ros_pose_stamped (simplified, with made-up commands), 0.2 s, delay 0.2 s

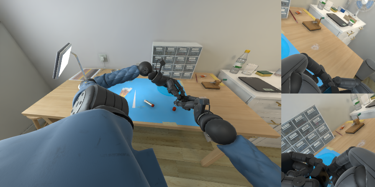R 453 358 139, -33 85 -40, 94 34 -7, 28, tips 17 24 124, 26 69 125, 6 68 125, -13 40 67. L 454 367 169, 25 -84 -49, -86 -42 28, 9, tips 16 -28 123, 25 -62 125, 6 -45 63, -14 -43 56. Camera 151 84 472, 24 74 -62, 95 -31 0
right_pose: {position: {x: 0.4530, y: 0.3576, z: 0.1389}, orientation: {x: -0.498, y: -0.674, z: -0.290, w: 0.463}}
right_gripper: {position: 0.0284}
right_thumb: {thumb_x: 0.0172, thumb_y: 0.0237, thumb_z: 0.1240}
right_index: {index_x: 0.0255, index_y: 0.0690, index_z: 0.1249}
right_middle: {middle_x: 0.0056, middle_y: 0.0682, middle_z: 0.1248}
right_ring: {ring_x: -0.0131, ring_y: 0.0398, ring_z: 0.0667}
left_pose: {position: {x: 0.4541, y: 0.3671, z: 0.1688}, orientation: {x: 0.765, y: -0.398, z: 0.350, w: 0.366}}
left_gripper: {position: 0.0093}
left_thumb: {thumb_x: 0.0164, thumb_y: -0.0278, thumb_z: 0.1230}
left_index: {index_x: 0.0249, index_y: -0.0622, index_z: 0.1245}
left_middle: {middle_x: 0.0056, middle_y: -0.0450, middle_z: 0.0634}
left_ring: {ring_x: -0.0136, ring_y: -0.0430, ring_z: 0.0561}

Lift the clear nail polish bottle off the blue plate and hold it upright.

right_pose: {position: {x: 0.4526, y: 0.3576, z: 0.1391}, orientation: {x: -0.497, y: -0.674, z: -0.290, w: 0.463}}
right_gripper: {position: 0.0094}
right_thumb: {thumb_x: 0.0192, thumb_y: 0.0515, thumb_z: 0.1143}
right_index: {index_x: 0.0240, index_y: 0.0536, index_z: 0.1203}
right_middle: {middle_x: 0.0056, middle_y: 0.0545, middle_z: 0.1192}
right_ring: {ring_x: -0.0131, ring_y: 0.0403, ring_z: 0.0642}
left_pose: {position: {x: 0.4543, y: 0.3674, z: 0.1689}, orientation: {x: 0.765, y: -0.398, z: 0.350, w: 0.365}}
left_gripper: {position: 0.0000}
left_thumb: {thumb_x: 0.0221, thumb_y: -0.0510, thumb_z: 0.1149}
left_index: {index_x: 0.0229, index_y: -0.0399, index_z: 0.1152}
left_middle: {middle_x: 0.0056, middle_y: -0.0451, middle_z: 0.0634}
left_ring: {ring_x: -0.0133, ring_y: -0.0423, ring_z: 0.0564}
